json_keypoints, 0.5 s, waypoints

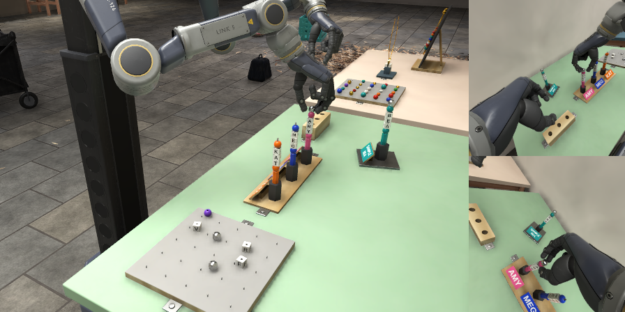R 521 76 147, 0 0 -100, 88 48 0, 17, tips 15 30 124, 24 62 125, 6 61 125, -10 40 66, -22 39 59. L 451 303 205, 1 -41 -91, -93 33 -15, 18, tips 15 -23 124, 15 -71 126, 6 -43 74, -10 -40 66, -21 -39 59. Base. Camera 824 -792 487, -45 76 -47, 86 51 0
{"right": {"points": [521.2, 75.8, 267.1, 505.0, 66.8, 147.2, 537.2, 84.3, 147.1], "thumb": [15.2, 30.0, 123.8], "index": [24.0, 61.8, 125.1], "middle": [6.0, 61.4, 125.3], "ring": [-10.1, 40.3, 66.3], "little": [-21.6, 39.3, 59.3]}, "left": {"points": [450.0, 352.1, 314.0, 432.8, 308.9, 201.7, 468.7, 296.4, 207.6], "thumb": [15.2, -23.4, 124.2], "index": [15.3, -70.5, 125.6], "middle": [6.3, -43.2, 74.1], "ring": [-9.8, -40.0, 66.2], "little": [-21.1, -38.8, 59.5]}, "base": [0.0, 0.0, 0.000]}

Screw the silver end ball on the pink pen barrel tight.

{"right": {"points": [522.2, 76.0, 267.1, 510.9, 70.0, 147.2, 533.1, 81.2, 147.1], "thumb": [15.3, 32.8, 123.9], "index": [24.1, 53.9, 125.2], "middle": [6.0, 53.5, 125.3], "ring": [-10.1, 40.5, 66.3], "little": [-21.4, 39.3, 59.3]}, "left": {"points": [450.2, 351.8, 313.9, 433.1, 308.6, 201.7, 468.7, 296.2, 207.5], "thumb": [15.1, -23.0, 124.1], "index": [14.9, -69.9, 124.8], "middle": [6.3, -43.3, 74.3], "ring": [-9.9, -40.0, 65.9], "little": [-20.8, -38.8, 59.5]}, "base": [0.1, 0.0, 0.000]}
